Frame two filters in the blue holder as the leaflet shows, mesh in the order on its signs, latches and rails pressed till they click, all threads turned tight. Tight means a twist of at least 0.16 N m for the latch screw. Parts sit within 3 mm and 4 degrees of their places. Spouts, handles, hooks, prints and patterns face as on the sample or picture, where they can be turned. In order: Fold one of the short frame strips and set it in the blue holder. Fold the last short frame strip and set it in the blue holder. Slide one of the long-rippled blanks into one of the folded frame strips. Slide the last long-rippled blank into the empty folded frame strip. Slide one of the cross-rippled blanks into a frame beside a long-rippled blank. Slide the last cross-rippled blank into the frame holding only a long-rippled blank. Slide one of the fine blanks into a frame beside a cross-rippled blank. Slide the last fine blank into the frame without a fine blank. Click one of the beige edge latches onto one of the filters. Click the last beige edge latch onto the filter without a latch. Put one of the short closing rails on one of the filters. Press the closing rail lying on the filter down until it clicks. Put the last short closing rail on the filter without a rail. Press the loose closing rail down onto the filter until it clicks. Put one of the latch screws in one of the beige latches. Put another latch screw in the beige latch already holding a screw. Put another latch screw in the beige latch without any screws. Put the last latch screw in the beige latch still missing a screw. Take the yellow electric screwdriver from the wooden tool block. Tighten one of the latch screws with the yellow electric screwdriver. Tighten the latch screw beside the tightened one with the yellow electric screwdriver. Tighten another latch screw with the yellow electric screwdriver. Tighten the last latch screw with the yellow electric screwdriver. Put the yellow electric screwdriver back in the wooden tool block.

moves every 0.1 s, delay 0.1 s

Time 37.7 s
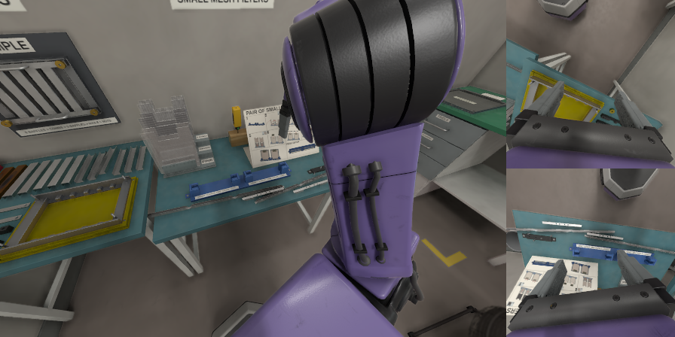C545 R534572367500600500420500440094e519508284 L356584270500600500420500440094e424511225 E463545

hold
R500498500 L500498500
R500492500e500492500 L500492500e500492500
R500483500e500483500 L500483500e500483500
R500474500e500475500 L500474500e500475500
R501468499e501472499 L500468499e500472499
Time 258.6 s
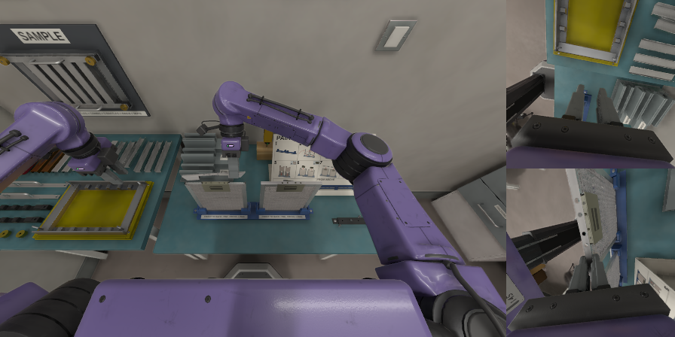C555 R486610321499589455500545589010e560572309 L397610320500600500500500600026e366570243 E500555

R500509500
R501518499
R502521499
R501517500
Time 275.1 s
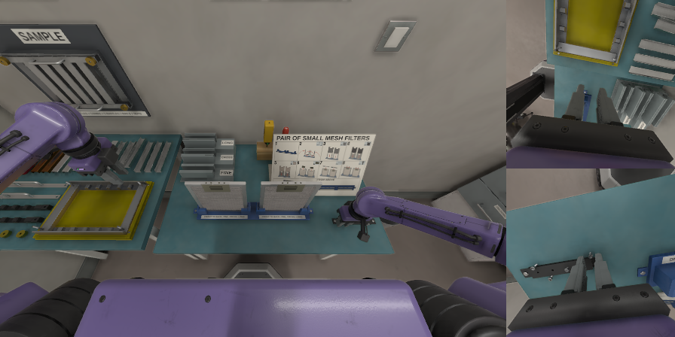C555 R592674303500600500400500500019e634572248 L397611320500600500500500600026e366570243 E500555

R500512500
hold
hold
hold
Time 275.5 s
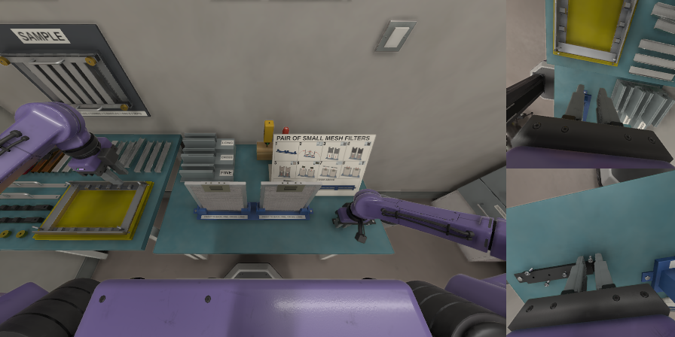C555 R592678303500600500400500500019e633571252 L397611320500600500500500600026e366570243 E500555

hold
R500500500500500500481
hold
hold
hold
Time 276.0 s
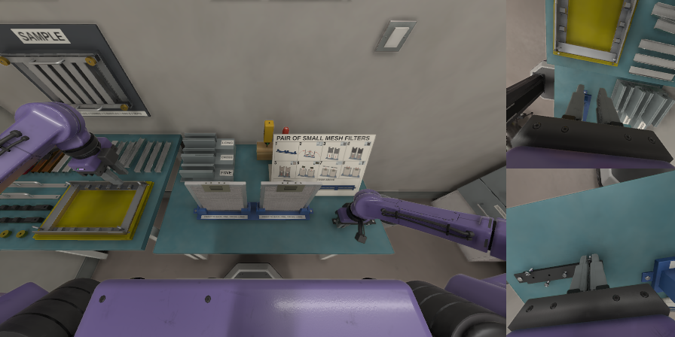C555 R592678303500600500400500500008e633571252 L397611320500600500500500600026e366570243 E500555

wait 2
R500490500
R500478500
R500459500
R500444500
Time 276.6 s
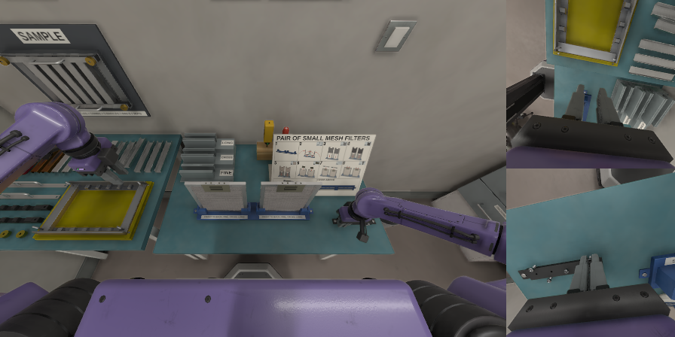C555 R592672303500600500400500500008e634573245 L397611320500600500500500600026e366570243 E500555

R500434500
R500430500
R500429500
R498429500
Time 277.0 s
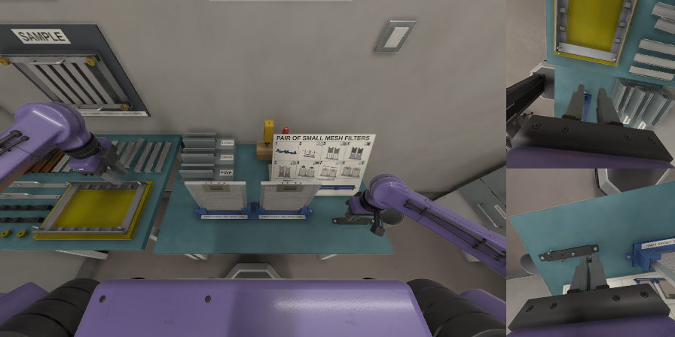C555 R592649304500600501400500501008e633581232 L397611320500600500500500600026e366570243 E500555

R493430501
R485432501
R471438503
R458446505
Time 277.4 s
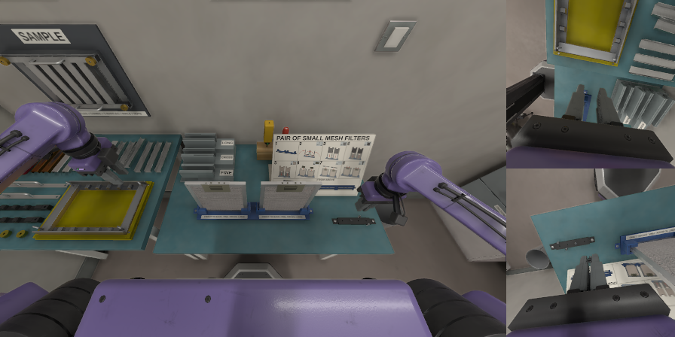C555 R587627304500600500400500500008e634578234 L397611320500600500500500600026e366570243 E500555

R446458507
R438469508
R433479508
R430487508
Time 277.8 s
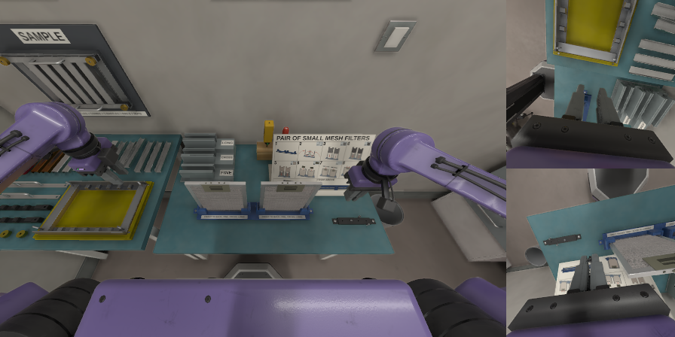C555 R571615306501600500400501500008e633566247 L397611320500600500500500600026e366570243 E500555

R429492509e466451563
R428494509e458457562
R427496509e452464559
R427496508e447468554
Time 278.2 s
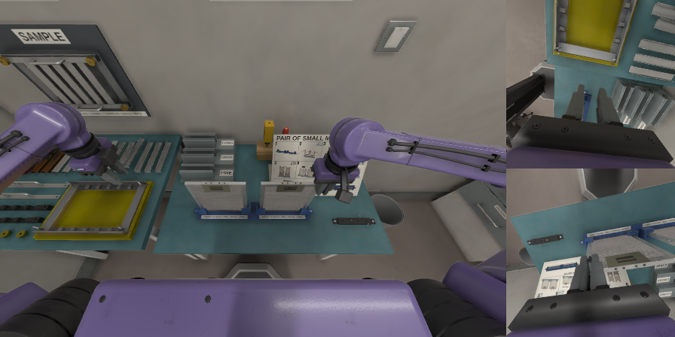C555 R545612310501600500400501500008e619545273 L397611320500600500500500600026e366570243 E500555

R427496508e442474550
R427496508e440478544
R427496509e436483540
R427496509e434488534
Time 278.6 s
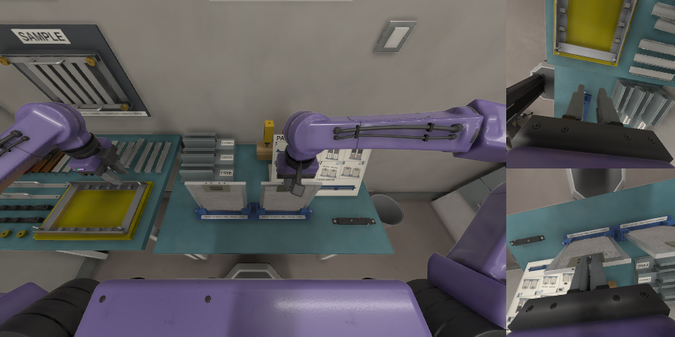C555 R525611312501600500400501500008e605538286 L397611320500600500500500600026e366570243 E500555

R427496509e433492529
R427496508e433495524
R427496508e432498519
R427496508e432502515
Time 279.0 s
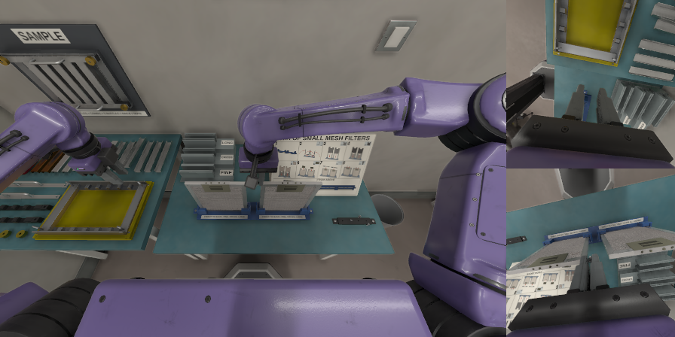C555 R501609316501600500400501500008e583534296 L397611320500600500500500600026e366570243 E500555

R427497508e431506510
R427498509e431510506
R428503508e431514502
R433506508e435518499
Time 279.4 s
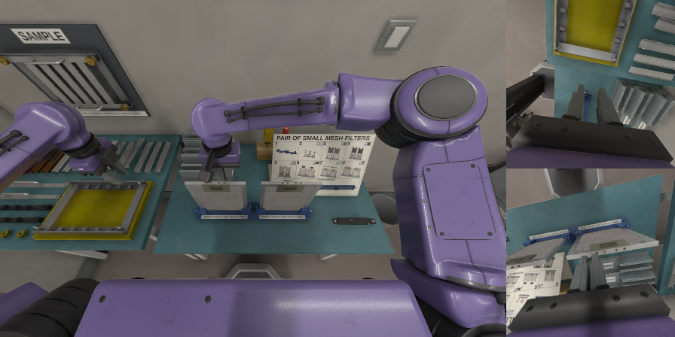C555 R474608319501600499400501500008e554537300 L397611320500600500500500600026e366570243 E500555

R452507505
R473506502
R491506500
R499507500
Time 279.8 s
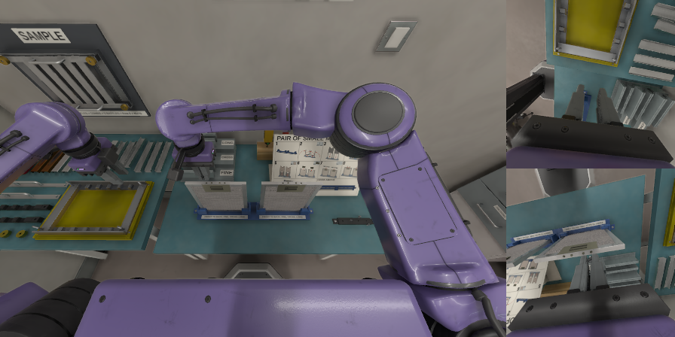C555 R462610321500600500400500500008e542541300 L397611320500600500500500600026e366570243 E500555

R500508500
R499508500
R499506500
hold
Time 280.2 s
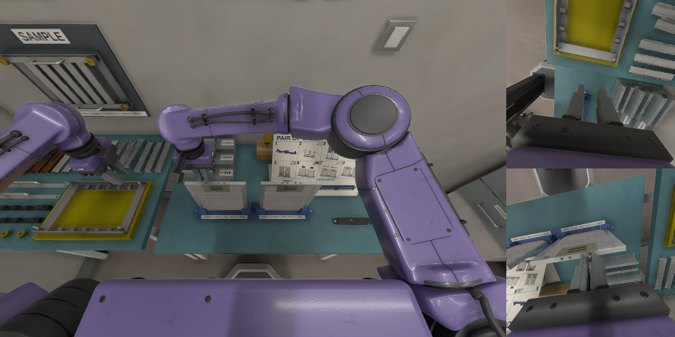C555 R462613321500600500400500500008e542541300 L397611320500600500500500600026e366570243 E500555

hold
hold
hold
hold
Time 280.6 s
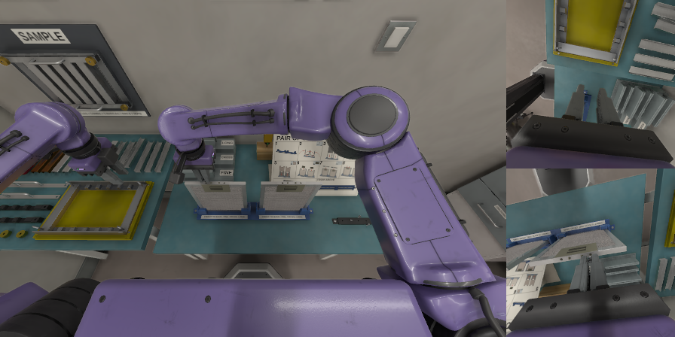C555 R462613321500600500400500500008e542542300 L397611320500600500500500600026e366570243 E500555

R500503500
R500505499
R501506499
R500506499
R500506500
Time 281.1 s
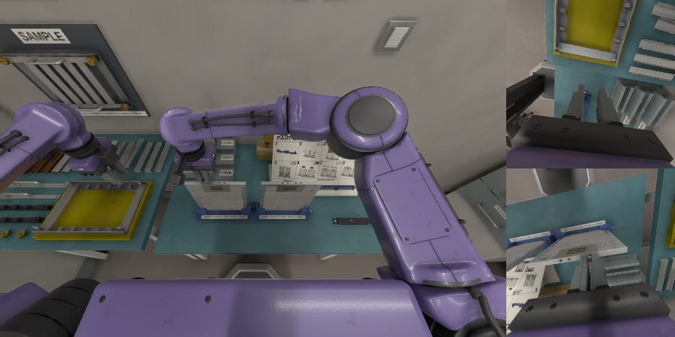C555 R462614321500600500400500500008e542542301 L397611320500600500500500600026e366570243 E500555

R500506500
hold
hold
R501501500
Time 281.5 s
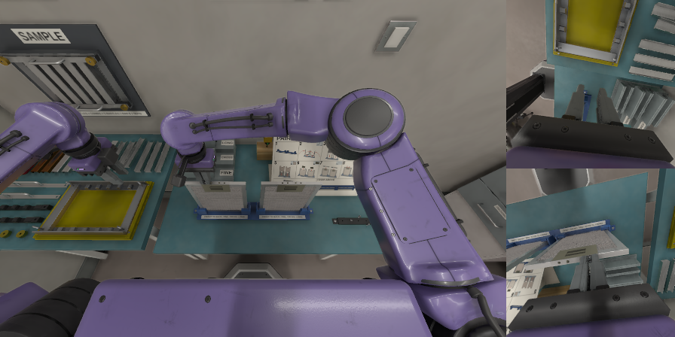C555 R462616321500600500400500500008e541543301 L397611320500600500500500600026e366570243 E500555

hold
hold
R500501500500500500510
R500501500500500500507
hold
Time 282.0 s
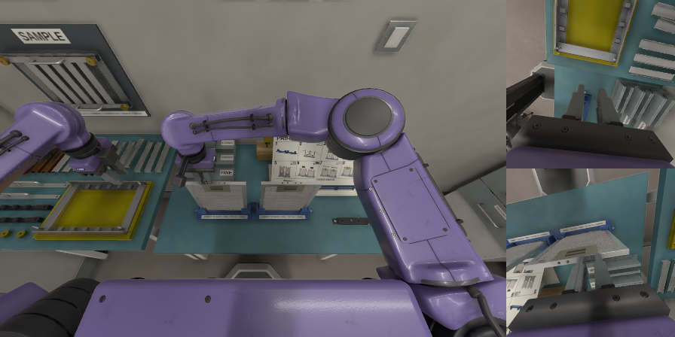C555 R462616321500600500400500500018e541543301 L397611320500600500500500600026e366570243 E500555

hold
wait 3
R500491500e502499500
R503482500e506494499
R522478499e525487501
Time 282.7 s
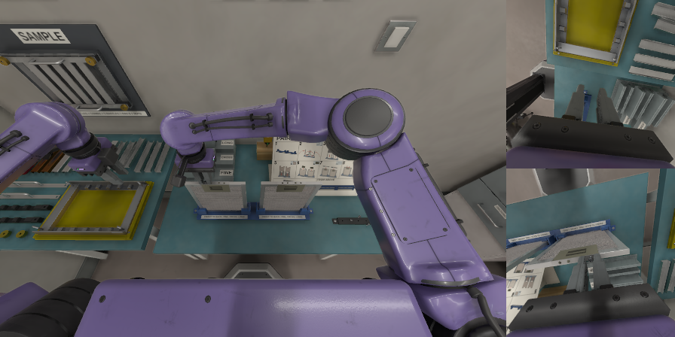C555 R462615320500600500400500500015e541543301 L397611320500600500500500600026e366570243 E500555

R544481496e545481501
R562487495e561481501
R570493494e567485498
R572497494e568490495
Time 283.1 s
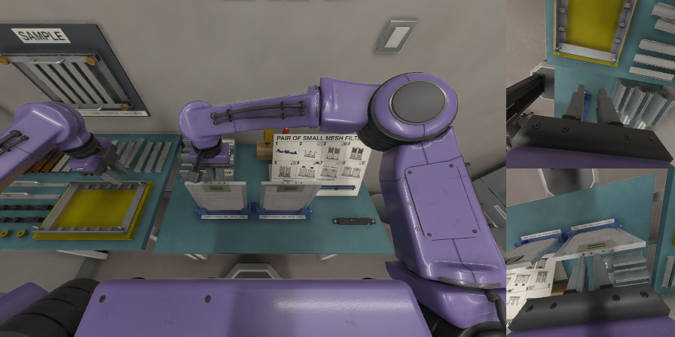C555 R479609319499600501400499500015e559536301 L397611320500600500500500600026e366570243 E500555

R572500494499500499504e568494491
R572501494e568497486
R572501494e567500481
R573502494e567505477
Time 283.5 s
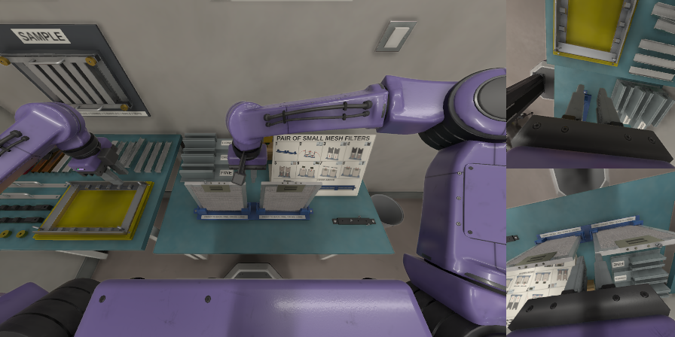C555 R503609317500600500400500500019e582535297 L397611320500600500500500600026e366570243 E500555

R573501493e566508472
R572502493e563512468
R572501493e562515462
R572502493e559519457
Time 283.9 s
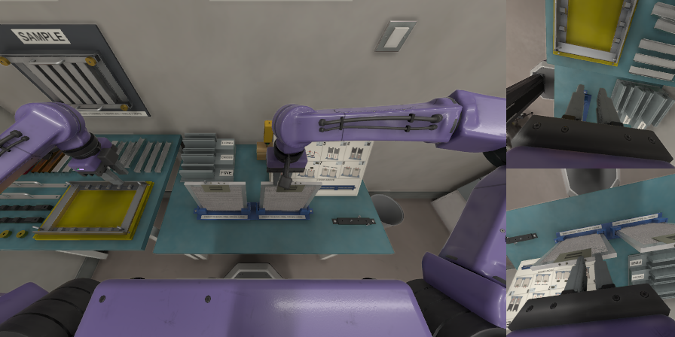C555 R527609315499600500400499500019e604539286 L397611320500600500500500600026e366570243 E500555

R572501494e556524453
R572502494e551528450
R572502494e546532447
R572502494e541538445
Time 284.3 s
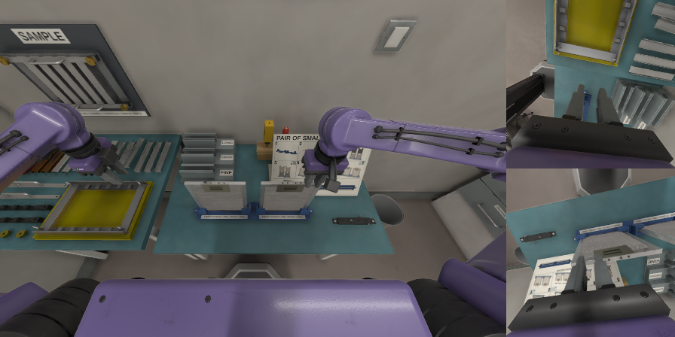C555 R550610313499600500400499500019e622548270 L397611320500600500500500600026e366570243 E500555

R572501494
R572502493
R572504493
R571510494
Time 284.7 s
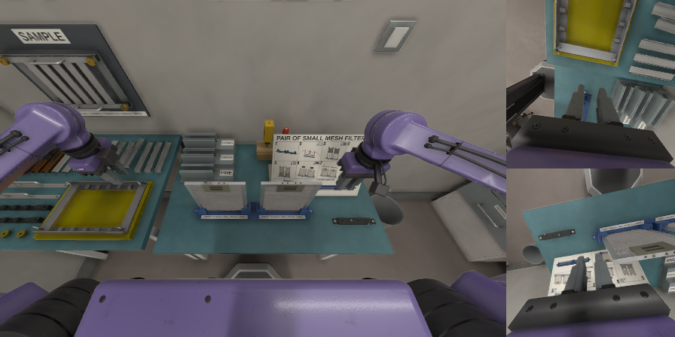C555 R574610311499600500400499500019e633562251 L397611320500600500500500600026e366570243 E500555

R569516494
R565527495
R559537495
R547550496
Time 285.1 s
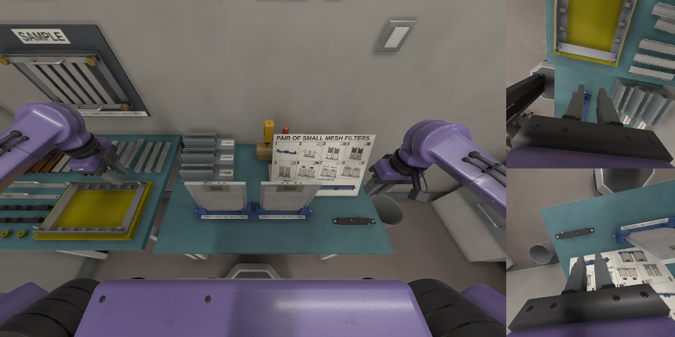C555 R594616310499600500400499500019e634573239 L397611320500600500500500600026e366570243 E500555

R534559496
R520566498
R510570499
R504572499
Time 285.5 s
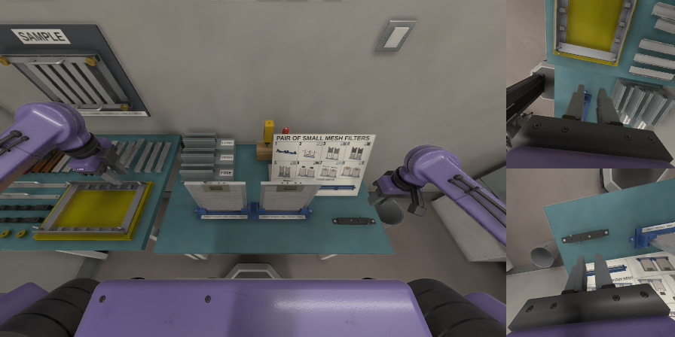C555 R605638309500600499400500501019e633582230 L397611320500600500500500600026e366570243 E500555

R502572499
R500572499
R500570500
R501556500
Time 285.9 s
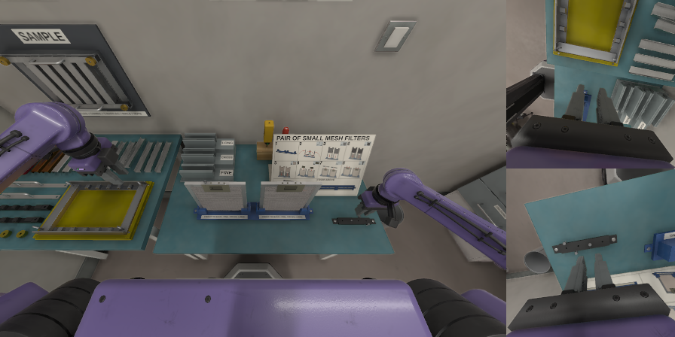C555 R604662309500600499400500501019e634578236 L397611320500600500500500600026e366570243 E500555

R502539500
R502521500
hold
hold
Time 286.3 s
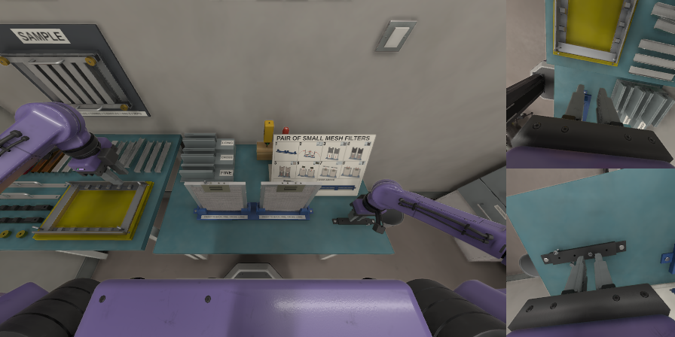C555 R605672309500600499400500500019e634574243 L397611320500600500500500600026e366570243 E500555

hold
hold
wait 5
R500505500
R500510500
